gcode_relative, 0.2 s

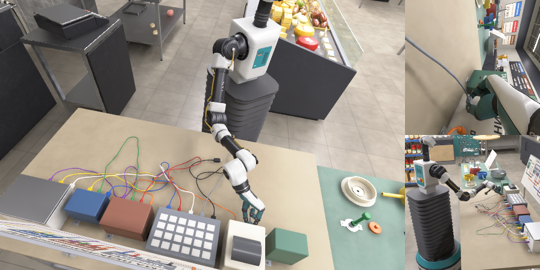R 649 -405 51, 54 -45 -71, 64 77 0, 3, tips 15 36 124, 16 62 126, 6 45 63, -10 43 56, -22 42 51. Base. Camera 797 -763 910, -55 36 -75, 47 88 7

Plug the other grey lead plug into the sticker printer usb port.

G91 G1 X2.9 Y-2.8 Z-0.2 A0.0 B0.0 C0.0 S0.0
M100 (thumb) 1.0 -0.8 0.0
